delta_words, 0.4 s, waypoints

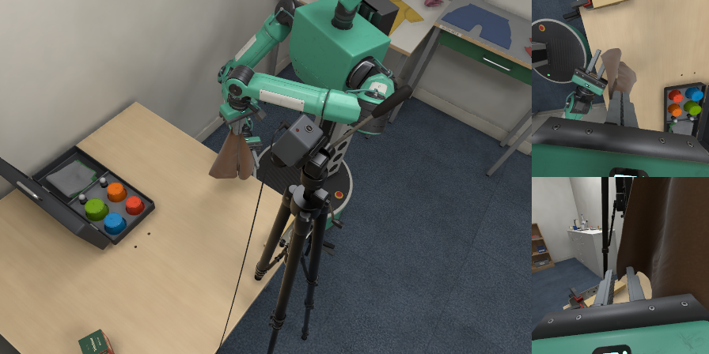R 80 1207 911, 28 2 -96, -95 -9 -28, 20. L 12 1001 897, 0 100 0, -82 0 -57, 2. Base. Camera 1418, 9 81 58, 99 -11 0

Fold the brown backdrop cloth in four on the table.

R tipaway 0 L tipaway 0 close 2 B500500500
